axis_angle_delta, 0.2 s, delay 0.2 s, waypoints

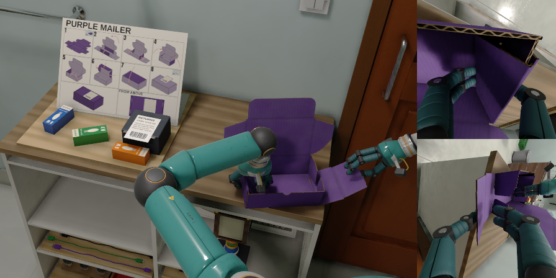R 630 -121 65, 1 77 -64, -16 63 76, 24, tips 0 -21 146, 12 20 146, -12 20 146. L 610 175 21, 31 3 -95, -12 99 -1, 37, tips 0 29 145, 12 -25 145, -12 -27 147. Base. Camera -350 329 995, 76 -2 -64, 0 -100 4

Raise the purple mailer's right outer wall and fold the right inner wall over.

right position: 0.9 3.3 4.3; rotation: 0.12 -0.81 0.57 0.5; gripper: 2.3; thumb: 0.0 0.0 -0.1; index: 0.0 0.0 0.1; middle: 0.0 0.0 0.1
left position: 0.0 0.0 -0.5; rotation: 0.86 0.34 -0.37 0.3; gripper: 3.9; thumb: 0.0 -0.1 0.0; index: 0.0 -0.4 0.2; middle: 0.0 0.0 0.0
base: 0.0 0.0 0.0
